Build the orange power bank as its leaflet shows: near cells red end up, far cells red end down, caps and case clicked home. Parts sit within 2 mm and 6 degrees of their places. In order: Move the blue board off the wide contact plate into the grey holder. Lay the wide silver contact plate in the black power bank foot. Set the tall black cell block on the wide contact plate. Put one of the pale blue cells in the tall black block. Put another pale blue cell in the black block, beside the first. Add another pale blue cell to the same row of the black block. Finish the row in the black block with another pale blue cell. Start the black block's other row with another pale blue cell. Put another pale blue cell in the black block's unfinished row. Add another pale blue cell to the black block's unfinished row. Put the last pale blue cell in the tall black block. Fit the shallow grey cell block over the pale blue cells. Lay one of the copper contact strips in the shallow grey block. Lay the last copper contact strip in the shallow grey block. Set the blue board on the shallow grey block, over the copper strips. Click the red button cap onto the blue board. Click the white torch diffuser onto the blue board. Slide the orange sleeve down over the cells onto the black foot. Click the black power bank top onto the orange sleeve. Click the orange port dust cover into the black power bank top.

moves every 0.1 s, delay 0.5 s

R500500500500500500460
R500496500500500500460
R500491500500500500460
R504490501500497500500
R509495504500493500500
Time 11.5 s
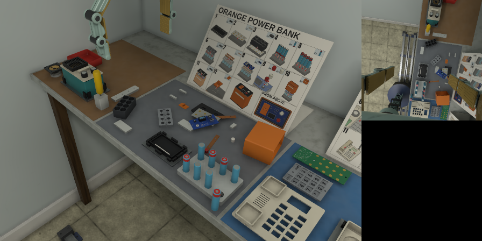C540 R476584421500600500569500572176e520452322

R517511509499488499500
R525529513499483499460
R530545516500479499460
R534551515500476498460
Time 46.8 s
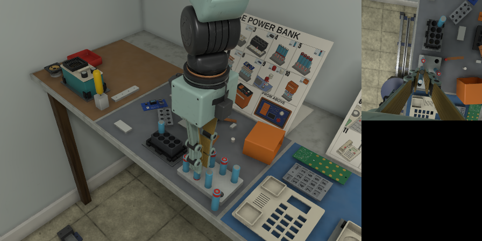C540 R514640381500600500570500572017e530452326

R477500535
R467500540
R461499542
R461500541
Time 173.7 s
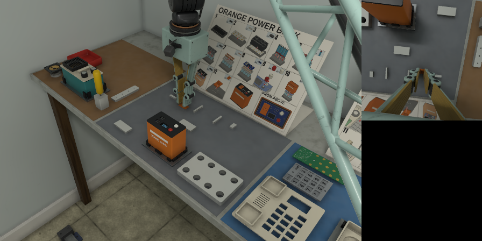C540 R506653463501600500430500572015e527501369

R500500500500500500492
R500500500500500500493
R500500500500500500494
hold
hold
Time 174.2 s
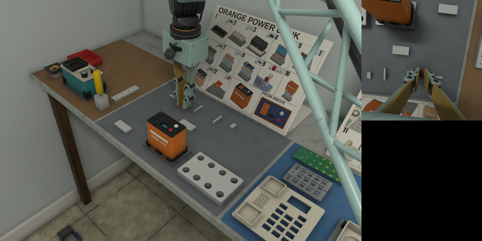C540 R506655463500600500430500572015e527502370

hold
hold
hold
hold
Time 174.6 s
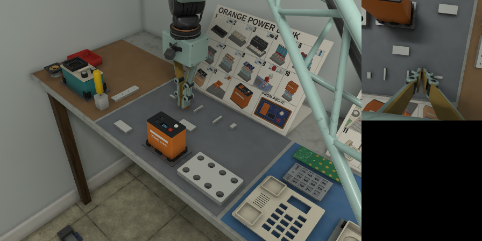C540 R506655463500600500430500572005e527502370

R499497499500501500500
R498493496500503500500
R496486489500509500500
R494480481500517500500
R490475472500526500500
R487472465499532500500
R486471461498536500500
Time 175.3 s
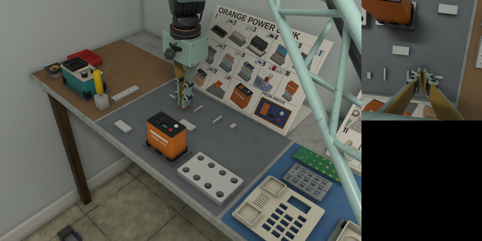C540 R506655463500600500431500572004e527502369

R486471459498537500500
R486471459497537500500
R486471459497537500500
R486472460497537500500
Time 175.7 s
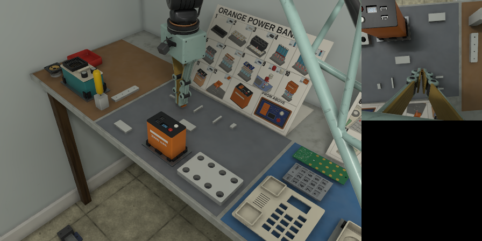C540 R503647456500600501449499586004e526492363

R486473460497537500500
R487478463497535500500
R488486467497530500500
R492500477498521500500
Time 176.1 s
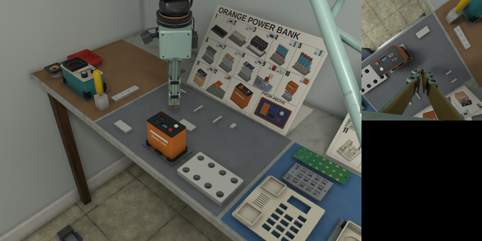C540 R497635439500600503500497600004e524476350

R495512486498513500500
R498518494498507500500
R499515498
R500507500
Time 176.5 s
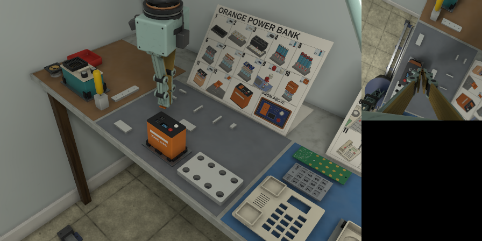C540 R491624423500600502551498586004e521463337

hold
hold
hold
hold
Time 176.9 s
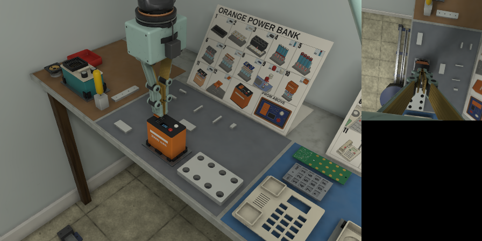C540 R488627416501600500569499572004e519462335

hold
hold
R500503500
R500505501
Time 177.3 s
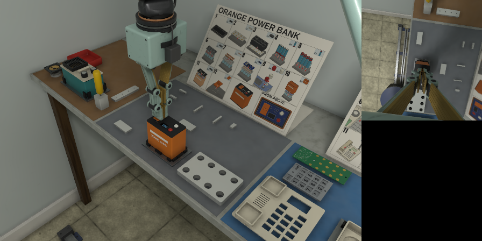C540 R488629416500600500570500572004e519463336

R500505501
R500504500500500501500
R500505499
R500507500
R500506500
R500506500
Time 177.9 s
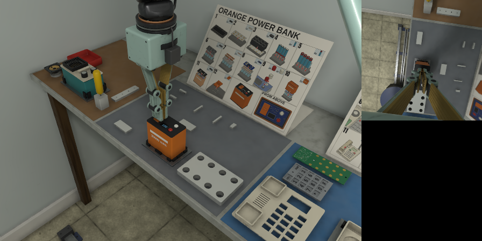C540 R488630416500600500570500572004e519464337

hold
hold
R500503500
R500500500
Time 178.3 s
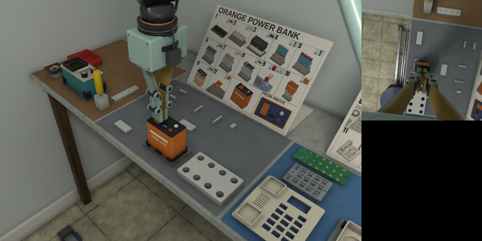C540 R488631416499600500570500572004e519464337

hold
R500500500500500500510
R500500500500500500508
hold
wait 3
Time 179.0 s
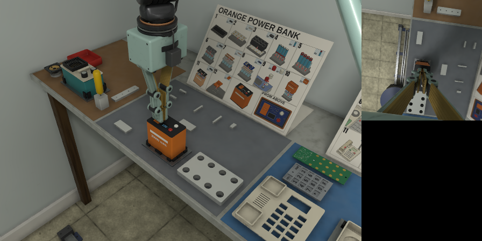C540 R488631416500600500570500572004e519464337

R500494500
R500487500500500500540
R500475500500500500540
R500466500500500500540
R500457500499500500540
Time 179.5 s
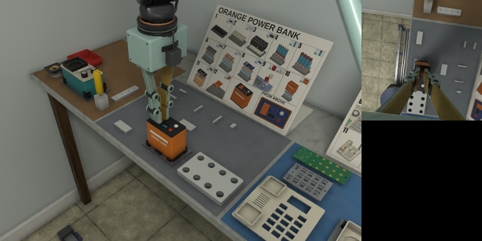C540 R488631416500600500570500572014e519464337

R500454500499500500540
R500456501499500499540
R500461500499500499540
R500471500499500500540
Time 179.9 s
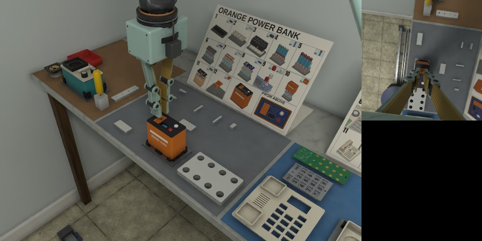C540 R488624416500600500570500572014e520462335

R500482500499500500533
R500491500
hold
hold
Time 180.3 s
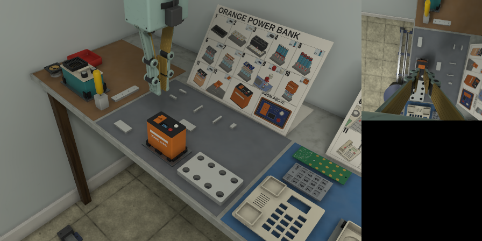C540 R488605416500600500570500572020e523454327

hold
hold
hold
hold
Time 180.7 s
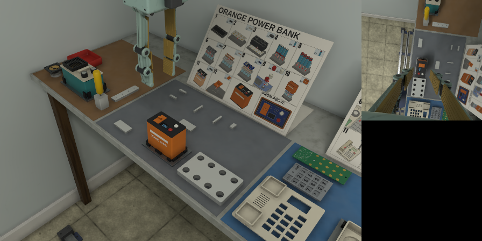C540 R488598416500600500570500572060e524451323

hold
hold
hold
hold
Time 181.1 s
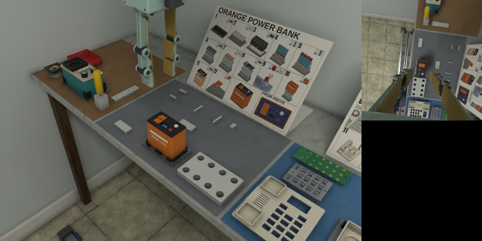C540 R488599416500600500570501572060e524451323

hold
hold
hold
hold
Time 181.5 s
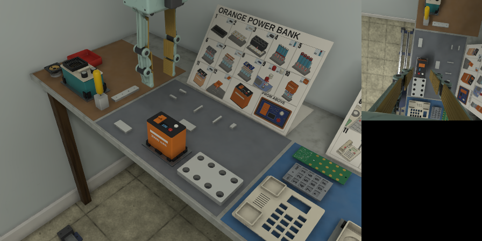C540 R488599416500600499570501572060e524451323

done
